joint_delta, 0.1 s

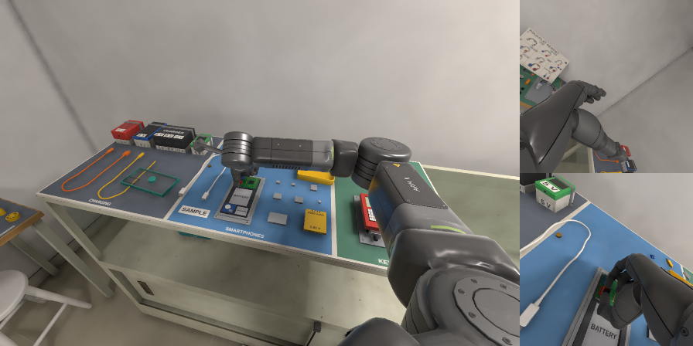R joints 78 47 -81 103 43 -91 101, 540 -259 19, 11 9 -99, 71 -70 2, 2, tips 17 33 107, 19 56 108, 6 45 64, -10 43 57, -22 41 52. L joints 32 43 36 130 52 -83 94, 412 406 376, 80 -59 -1, -59 -80 -4, 96, tips 15 12 123, 21 -106 124, 4 -106 125, -13 -107 122, -28 -104 102. Torso joints 377. Base. Head -32 39. Camera 66 -44 469, 66 -41 -63, -52 -85 0

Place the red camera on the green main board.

R503485502482515474508498t499502499i500495497m500500500r500500500l500500501 B500500500 E500500
